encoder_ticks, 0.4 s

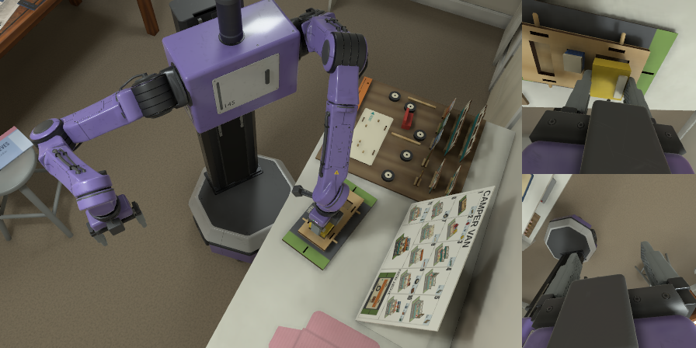R joints 135 108 68 124 -26 -152 82, 330 -460 230, 0 0 -100, 0 -100 0, 94. L joints 129 -12 23 88 -1 -51 71, 499 42 72, -4 2 -100, 39 -92 -3, 51. Torso joints 740. Base. Camera 900 -333 1298, -45 21 -87, 46 89 -3
3582,3282,2816,3461,1754,319,2981,94,3519,1908,2307,3053,2040,1463,2857,51,740,0,0,2048

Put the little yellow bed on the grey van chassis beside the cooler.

3583,3282,2816,3461,1754,319,2981,94,3510,1906,2304,3050,2035,1469,2851,41,740,0,0,2048
